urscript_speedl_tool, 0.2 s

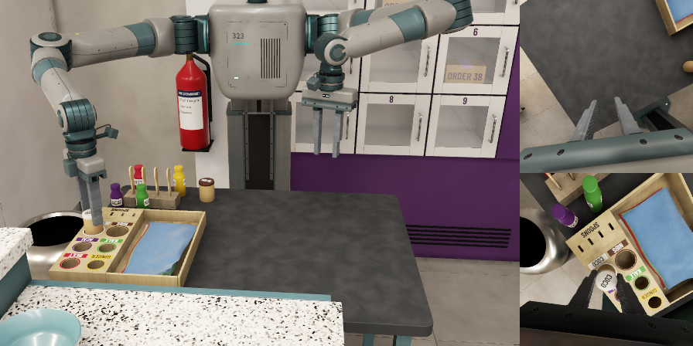R -416 651 1187, 0 100 0, 65 0 -76, 44. L 168 532 1311, -1 100 -1, -90 0 44, 38. Base. Camera 731, 0 41 91, 100 1 0

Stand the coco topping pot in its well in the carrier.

speedl(in_tool([-0.001, 0.004, 0.026, 0.00, 0.00, 0.00]), a=5) # right
rq_move(171) # right
speedl(in_tool([0.000, 0.000, 0.000, 0.00, 0.00, 0.00]), a=5) # left
rq_move(178) # left
set_base([0.000, 0.000, 0.00])
